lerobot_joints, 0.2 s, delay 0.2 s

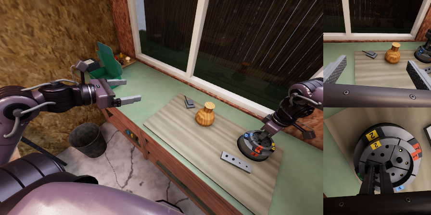R joints 99 37 -116 66 -74 14 67, 588 -308 98, 0 0 -100, -79 61 0, 8. L joints -33 45 62 144 -59 9 -99, 421 271 337, 79 -53 -31, -55 -84 3, 110. Torso joints 763. Base. Camera 128 30 633, 63 25 -74, 37 -93 0
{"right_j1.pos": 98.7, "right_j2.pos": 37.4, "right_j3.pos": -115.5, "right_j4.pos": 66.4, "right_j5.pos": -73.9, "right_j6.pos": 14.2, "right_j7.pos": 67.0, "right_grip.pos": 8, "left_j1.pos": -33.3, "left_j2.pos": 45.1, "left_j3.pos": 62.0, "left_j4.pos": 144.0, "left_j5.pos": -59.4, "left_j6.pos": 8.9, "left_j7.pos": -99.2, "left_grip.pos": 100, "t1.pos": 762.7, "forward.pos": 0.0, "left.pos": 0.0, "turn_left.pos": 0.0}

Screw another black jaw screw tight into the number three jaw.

{"right_j1.pos": 98.2, "right_j2.pos": 37.1, "right_j3.pos": -114.6, "right_j4.pos": 65.5, "right_j5.pos": -74.8, "right_j6.pos": 14.1, "right_j7.pos": 120.2, "right_grip.pos": 0, "left_j1.pos": -33.3, "left_j2.pos": 45.1, "left_j3.pos": 62.0, "left_j4.pos": 144.0, "left_j5.pos": -59.5, "left_j6.pos": 8.9, "left_j7.pos": -99.1, "left_grip.pos": 100, "t1.pos": 761.9, "forward.pos": 0.0, "left.pos": 0.0, "turn_left.pos": 0.0}
